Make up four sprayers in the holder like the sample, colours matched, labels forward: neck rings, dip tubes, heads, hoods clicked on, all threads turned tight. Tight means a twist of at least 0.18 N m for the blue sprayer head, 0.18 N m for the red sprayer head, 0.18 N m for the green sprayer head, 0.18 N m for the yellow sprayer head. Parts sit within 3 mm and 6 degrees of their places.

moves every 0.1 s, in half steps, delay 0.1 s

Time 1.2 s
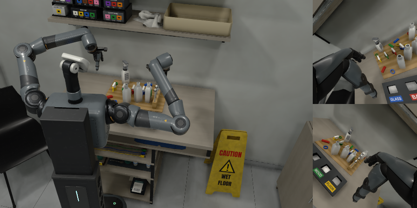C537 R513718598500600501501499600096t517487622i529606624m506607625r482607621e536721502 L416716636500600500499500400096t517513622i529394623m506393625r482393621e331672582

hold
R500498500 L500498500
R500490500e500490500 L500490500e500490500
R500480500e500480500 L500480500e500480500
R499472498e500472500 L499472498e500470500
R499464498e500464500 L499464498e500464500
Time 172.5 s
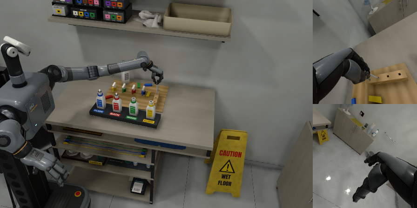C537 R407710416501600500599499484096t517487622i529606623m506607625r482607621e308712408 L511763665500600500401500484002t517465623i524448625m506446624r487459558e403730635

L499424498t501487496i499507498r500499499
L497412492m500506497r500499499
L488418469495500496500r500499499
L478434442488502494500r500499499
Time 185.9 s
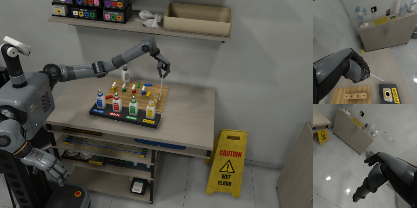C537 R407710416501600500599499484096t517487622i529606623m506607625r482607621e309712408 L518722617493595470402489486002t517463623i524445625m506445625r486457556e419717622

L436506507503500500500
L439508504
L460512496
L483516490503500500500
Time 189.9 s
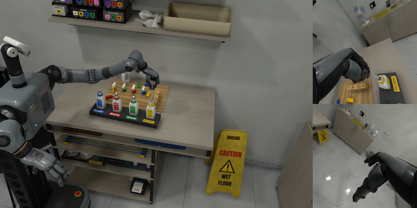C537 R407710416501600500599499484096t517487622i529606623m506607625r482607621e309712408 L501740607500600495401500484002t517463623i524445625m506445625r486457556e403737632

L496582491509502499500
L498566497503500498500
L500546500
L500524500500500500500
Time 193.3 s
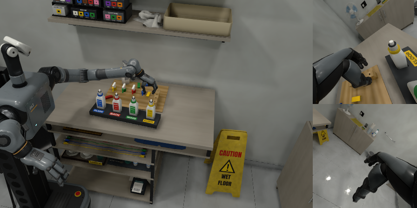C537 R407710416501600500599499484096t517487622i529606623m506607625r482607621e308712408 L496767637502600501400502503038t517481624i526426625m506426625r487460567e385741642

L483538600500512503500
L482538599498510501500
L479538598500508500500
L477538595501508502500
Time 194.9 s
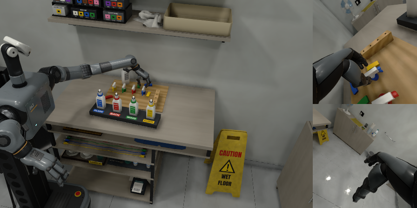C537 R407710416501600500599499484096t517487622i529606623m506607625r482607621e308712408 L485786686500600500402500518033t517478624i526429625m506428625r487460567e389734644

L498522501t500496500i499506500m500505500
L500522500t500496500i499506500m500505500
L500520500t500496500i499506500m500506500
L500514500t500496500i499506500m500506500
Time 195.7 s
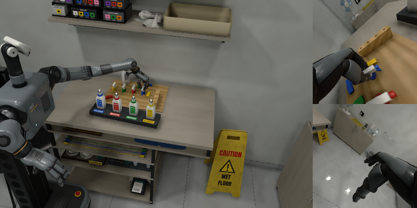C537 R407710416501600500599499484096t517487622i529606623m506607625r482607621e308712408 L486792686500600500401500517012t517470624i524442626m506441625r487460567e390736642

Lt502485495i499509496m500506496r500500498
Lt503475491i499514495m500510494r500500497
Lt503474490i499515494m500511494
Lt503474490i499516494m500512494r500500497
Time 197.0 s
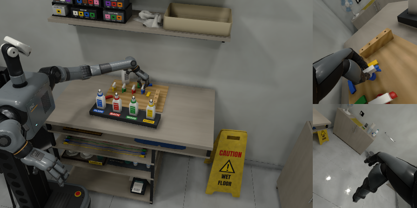C537 R407710417501600500599499484096t517487622i529606623m506607625r482607621e308712408 L485788685499600501401499515008t516468623i524444625m506443624r487459558e387736644

L455484434500466500500
L444490432499464498500
L432494436497462500500
L423492440498462501500
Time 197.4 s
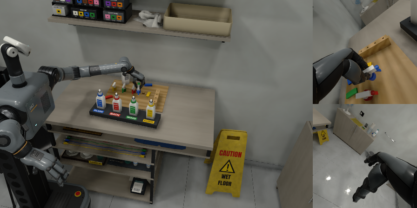C537 R407710416501600500599499484096t517487622i529606623m506607625r482607621e309712408 L476783673499600501400499492008t516468623i524444625m506443624r487458556e366742648

L416488442498462501500
L411484441498462501500
L413482440500462500500
L417482439500464500500
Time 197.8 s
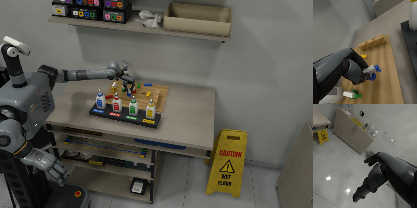C537 R407710416501600500599499484096t517487622i529606623m506607625r482607621e309712408 L458780660500600500407500464008t516468623i524444625m506443624r487458556e347747646

L430488447498470501500
L449494460498476501500
L474498477
L491502491500496503500
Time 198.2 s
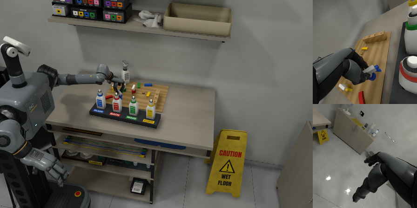C537 R407710416501600500599499484096t517487622i529606623m506607625r482607621e309712408 L443777649501600501418501443008t516468623i524444625m506443624r487458556e334751641

hold
L502500499498500501500
hold
hold
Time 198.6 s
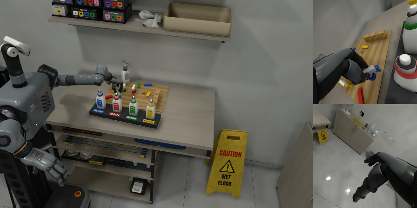C537 R407710416501600500599499484096t517487622i529606623m506607625r482607621e308712408 L442777648500600500419500442008t516468623i524444625m506443624r487458556e334751640

R500496500 L500496500
R500488500e500488500 L500488500e500486503
R500478500e500478500 L500478500e500474503
R500468500e498468501 L500470500e500464500
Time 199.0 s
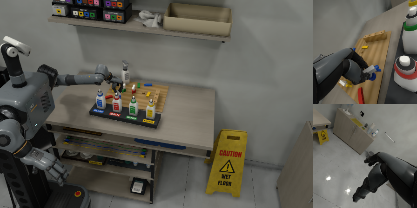C537 R407708416501600500599499484096t517487622i529606623m506607625r482607621e309711408 L442776648500600500419500442008t516468623i524444625m506443624r487458556e334750641

R500460500e500460500 L500462500e500460500
R500452500e502456499 L500452500e501458502
R500450500e503456498 L500448500e504458502
R500454500e502458499 L500454500e503458500
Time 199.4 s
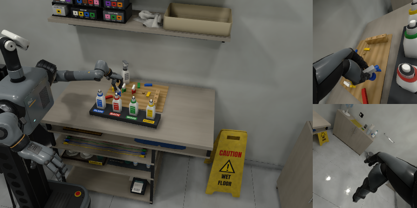C537 R407699416501600500599499484096t517487622i529606623m506607625r482607621e309700408 L442766648500600500419500442008t516468623i524444625m506443624r487458556e334740641

R500456500e500458500 L500456500e500458500
R499456498e500458500 L498458501e500458500
R499458498e500460500 L500460500e500460500
R500464500e498462501 L500462500e500460500
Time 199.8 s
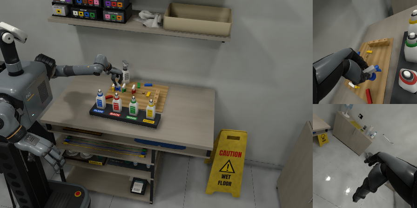C537 R407689416501600500599499484096t517487622i529606623m506607625r482607621e309691407 L442756648500600500419500442008t516468623i524444625m506443624r487458556e335731641

R500462500e500460500 L500460500e500460500
R500460500e500460500 L500460500e500460500
R500460500e500460500 L500462500e500460500
R498460501e500460500 L500460500e500460500
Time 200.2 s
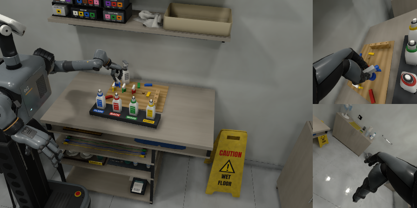C537 R407680416501600500599499484096t517487622i529606623m506607625r482607621e309683408 L442748648500600500419500442008t516468623i524444625m506443624r487458556e335722641

R498460501e500460500 L500458500e500460500
R500462500e500460500 L500460500e500460500
R500460500e500460500 L500460500e500460500
R500458500e500458500 L500460500e500460500
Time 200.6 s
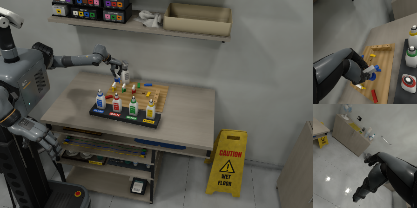C537 R407673416501600500599499484096t517487622i529606623m506607625r482607621e309676408 L442740648500600500419500442008t516468623i524444625m506443624r487458556e335716641

R500460500e500460500 L500462500e499460498
R500460500e500460500 L500460500e500458500
R500458500e500458500 L498456501e500458500
R500458500e500458500 L498456501e500458500
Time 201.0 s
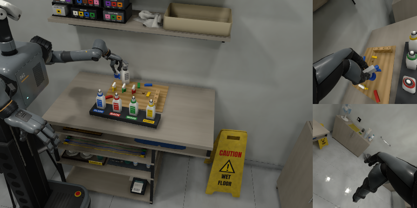C537 R407664416501600500599499484096t517487622i529606623m506607625r482607621e309668408 L442731648500600500419500442008t516468623i524444625m506443624r487458556e335707641

R500460500e500460500 L500460500e500458500
R500460500e500460500 L500460500e500458500
R500460500e498460501 L500462500e500460500
R500466500e497462502 L500466500e499462498
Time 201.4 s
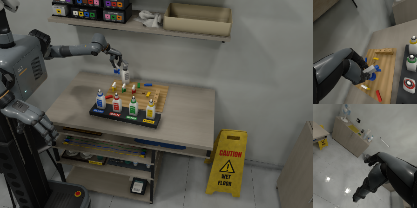C537 R407655416501600500599499484096t517487622i529606623m506607625r482607621e309659408 L442722648500600500419500442008t516468623i524444625m506443624r487458556e334698641

R500476500e494470502 L500476500e498466497
R500486500e497482502 L500486500e499480498
hold
R500500500
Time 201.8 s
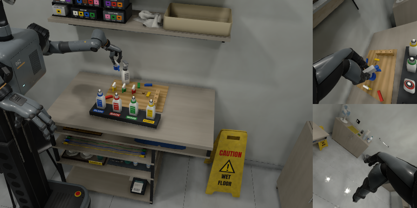C537 R407650416501600500599499484096t517487622i529606623m506607625r482607621e308652408 L442717648500600500419500442008t516468623i524444625m506443624r487458556e334691641

hold
hold
hold
L490512493497506502500
L478528484492514503500t505474490i499516493r500499500
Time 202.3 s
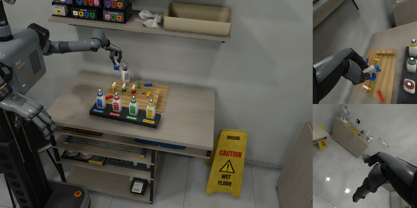C537 R407650416501600500599499484096t517487622i529606623m506607625r482607621e308652408 L442717648500600500418500442008t516468623i524444625m506443624r487458556e333691640

L468542476489522505500
L461550474487528509500
L457554471487530509500
L456554470487530509500
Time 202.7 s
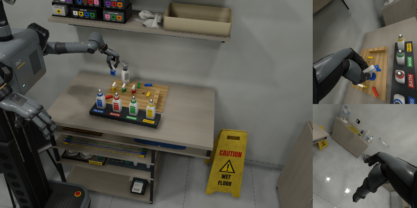C537 R407650416501600500599499484096t517487622i529606623m506607625r482607621e309652408 L436725643495600493411492455008t517468623i524444625m506443624r486457556e327691638

L455554468487528512500
L455554468487528512500
L457552467489528513500
L459548470491528511500
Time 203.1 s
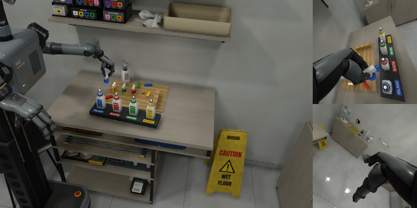C537 R407650416501600500599499484096t517487622i529606623m506607625r482607621e309652408 L426737636484598486405481476008t517468623i524444625m506443624r486457556e320688637

L466538477493522510500
L477524485493514507500
L489512491496508505500
L497504495
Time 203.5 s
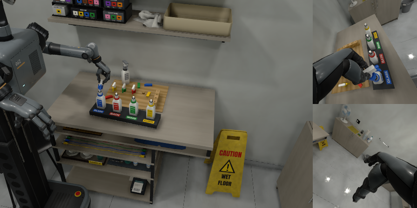C537 R407650416501600500599499484096t517487622i529606623m506607625r482607621e309652408 L418745631475595484404474493008t517468623i524444625m506443624r486457556e317685637

L502500499500500500500
Lt504474490m500511495
hold
hold
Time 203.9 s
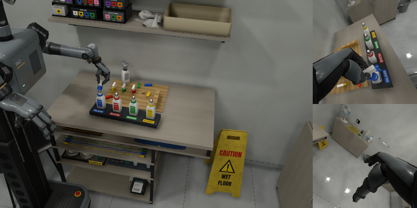C537 R407650416501600500599499484096t517487622i529606623m506607625r482607621e309652408 L418746630474595484404473495008t517468623i524444625m506443625r486457556e318685637

L498502501
L500506503
L501510502499500498500
L501510502
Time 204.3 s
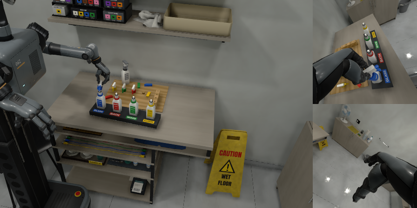C537 R407650416501600500599499484096t517487622i529606623m506607625r482607621e309652408 L418747631474595483404473495008t517468623i524444625m506443625r486457556e318686637

L502512503
L502512503
L500510503499500498500
L497508500
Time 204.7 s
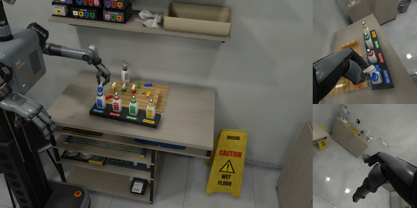C537 R407650416501600500599499484096t517487622i529606623m506607625r482607621e309652408 L418749631475595483404474495008t517468623i524444625m506443625r486457556e318686637

L496508498
L495506496
L491504494503500498500
L490502493506500491500
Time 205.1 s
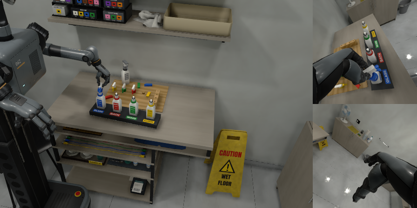C537 R407650416501600500599499484096t517487622i529606623m506607625r482607621e309652408 L417751631476595482403474495008t517468623i524444625m506443625r486457556e317687636

L489502491510500486500
L487502492512500482500
L486504490515500480500
L488504494513500481500
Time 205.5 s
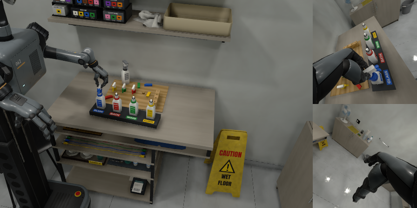C537 R407650416501600500599499484096t517487622i529606623m506607625r482607621e309652408 L415751629487599490401486493008t517468623i524444625m506443625r486457556e308687629

L493506493511500485500
L498508497507500490500
L500510500
hold
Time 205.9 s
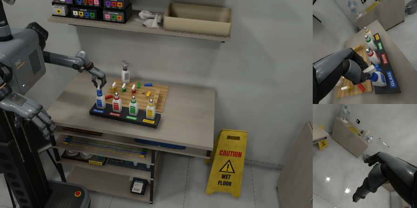C537 R407650416501600500599499484096t517487622i529606623m506607625r482607621e309652408 L414753628497600497400497493008t517468623i524444625m506443625r486457556e304688623

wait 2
Lt503474490
Lt502478492i499514495m500509496
Lt501490497i500506498m500504498
L500500500t500501500i500499500m500499500
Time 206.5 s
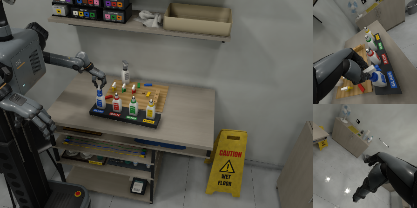C537 R407650416501600500599499484096t517487622i529606623m506607625r482607621e309652408 L414753629497600497400496493009t517469623i524443625m506443625r486457556e304688623

hold
Lt500501500i500498500m500498500
Lt500502500i500498500m500498500
Lt500504500i500495500m500495500
Lt500509500i501488499m500490500r500501505
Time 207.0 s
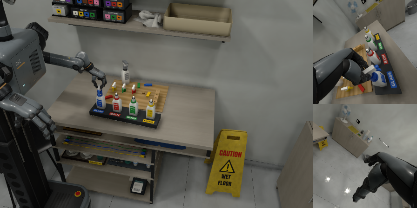C537 R407650416501600500599499484096t517487622i529606623m506607625r482607621e309652408 L414753629497600497400496493014t517471624i525440625m506440625r486457556e304688623

Lt500513500i501484499m500485500
Lt500516500i502482500m500483500r500501505
Lt500517500i502483500m500482500r500501505
Lt500510500r500501505
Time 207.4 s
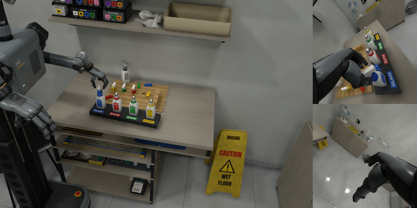C537 R407650416501600500599499484096t517487622i529606623m506607625r482607621e309652408 L414753629497600497400496493047t517486624i526422625m506423625r487458562e304688623

Lr500501504
hold
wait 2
L500498500
hold
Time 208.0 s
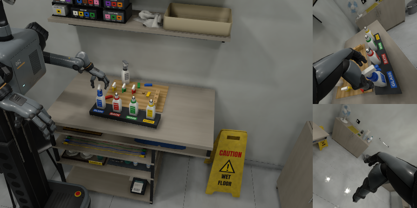C537 R407650416501600500599499484096t517487622i529606623m506607625r482607621e309652408 L414753629497600497400496493063t517493624i527414625m506414625r487460566e304688623

L500500503
L499500508
L498500514
L497500520
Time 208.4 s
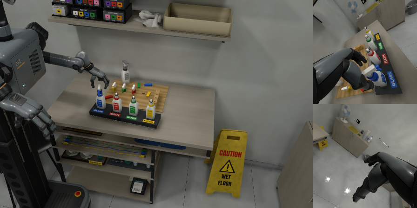C537 R407650416501600500599499484096t517487622i529606623m506607625r482607621e309652408 L414753629497600497400496493063t517493624i527414625m506414625r487460566e304688624

L496500522
L497498527
L497498530
L511500529497494500500
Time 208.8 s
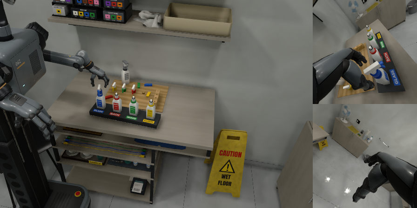C537 R407650416501600500599499484096t517487622i529606623m506607625r482607621e309652408 L414753634497600497400496493063t517493624i527414625m506414625r487460566e304686626

L533500528493486497500
L554500518493482497500
L567500501493480497500
L564500476494480495500
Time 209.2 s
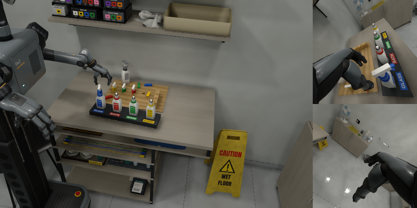C537 R407650417501600500599499484096t517487622i529606623m506607625r482607621e309652408 L421753639498600492402497483063t517493624i527414625m506413625r487460566e313692627

L551500454494482495500
L522498438495482496500
L492498434493482497500
L461500449494482495500
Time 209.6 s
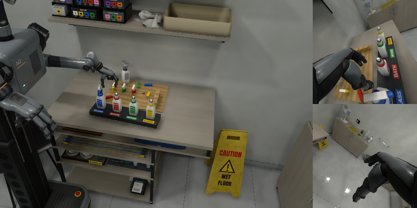C537 R407650417501600500599499484096t517487622i529606623m506607625r482607621e308652408 L430753631502599488404499471063t517493624i527414625m506413625r487460566e317700621

L439500470494482495500
L431502500495488496500e436466462
L435502529e444454494
L454502555e465456520
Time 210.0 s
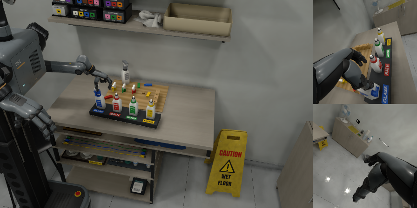C537 R407650416501600500599499484096t517487622i529606623m506607625r482607621e308652408 L418753625507599484409500459062t517492624i527414625m506413625r487460566e303696609

L478502572500500500500e488468538
L511502573e516486550
L540500562
L564498535t499499500
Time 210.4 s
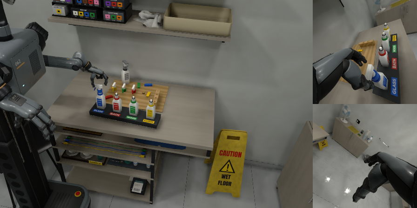C537 R407650416501600500599499484096t517487622i529606623m506607625r482607621e309652408 L415753639507598484409500459064t517494624i527414625m506413625r487460566e305692619

L576500507t499498500
L567500474
L550500447t501497500
L520500429t502497500
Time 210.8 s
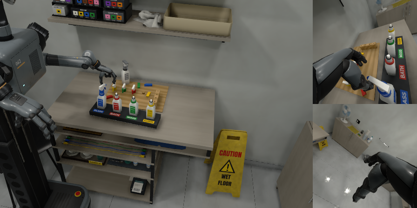C537 R407650417501600500599499484096t517487622i529606623m506607625r482607621e309652408 L428753640507598484409500459064t515494624i527414625m506413625r487460566e314698622

L491500425
L459502439t502500500
L436502459t502503500
L427502494t501503500
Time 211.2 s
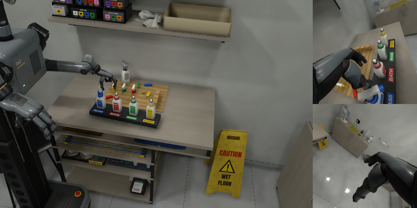C537 R407650416501600500599499484096t517487622i529606623m506607625r482607621e308652408 L426753625507599485409500459060t517490624i527414625m506413625r487460566e309700612

L430502526
L451502555t499503500
L478500572t498503500
L511500573
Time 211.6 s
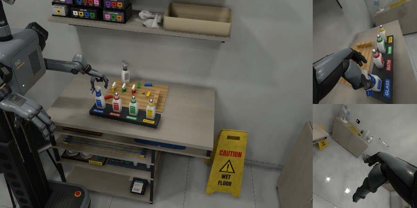C537 R407650416501600500599499484096t517487622i529606623m506607625r482607621e308652408 L414754629508599485409501459062t518492624i527414625m506413625r487460566e301693612

L541500564t499499500
L564500538t499498500
L575500508
L566500472t499497500
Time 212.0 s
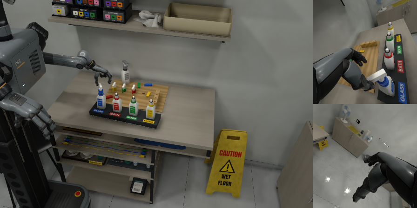C537 R407650417501600500599499484096t517487622i529606623m506607625r482607621e309652408 L421754642507598484409500459065t517495624i527414625m506413625r487460566e308693622

L551500444
L520500429
L494500426t502497500e488514467
L480500445t502500500
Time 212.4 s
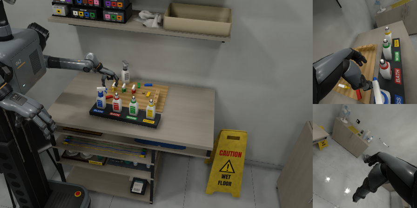C537 R407650417501600500599499484096t517487622i529606623m506607625r482607621e308652408 L431754631507599484409500459060t515491624i527414625m506413625r487460566e315701619

L483498473t502502500
L497488500t501503500
L510472515
L498464518498506501500
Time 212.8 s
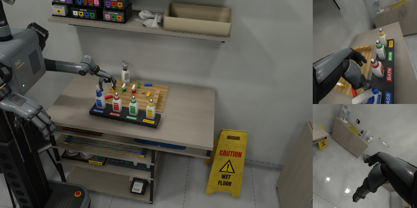C537 R407650416501600500599499484096t517487622i529606623m506607625r482607621e308652408 L429753626508599485409501459061t517491624i527414625m506413625r487460566e314700617

L474464511500514500500
L449476507500520500500
L434492503500524500500
L436504504500522500500
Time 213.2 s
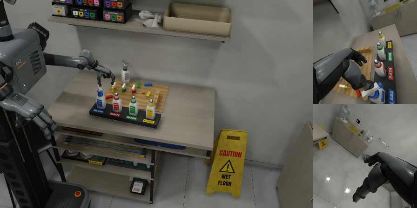C537 R407650417501600500599499484096t517487622i529606623m506607625r482607621e309652408 L422746629505599484405500469062t517493624i527414625m506413625r487460566e306689623

L454508504500518500500
L475506503
hold
hold
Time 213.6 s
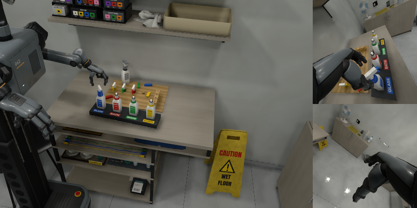C537 R407650416501600500599499484096t517487622i529606623m506607625r482607621e308652408 L413747629504599483402500480062t517493624i527414625m506413625r487460566e301682625

hold
L497502500500492500500t500498500i500502500m500502500
L497504500500484500500t500495500i500505500m500505500
L500506497500480500500
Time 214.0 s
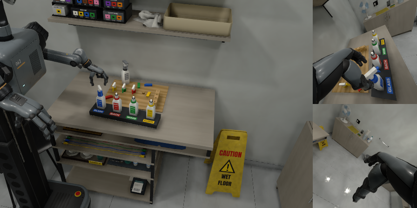C537 R407650416501600500599499484096t517487622i529606623m506607625r482607621e308652408 L413748629504599483403500476061t517492624i527415625m506414625r487460566e300684622

L500508497500480500500t500495500i500505500m500505500
L502516499500480500500t500496500i500505500m500505500
L500522500500480500500t500496500i500505500m500505500
L499524498500486500500t500496500i500505500m500506500
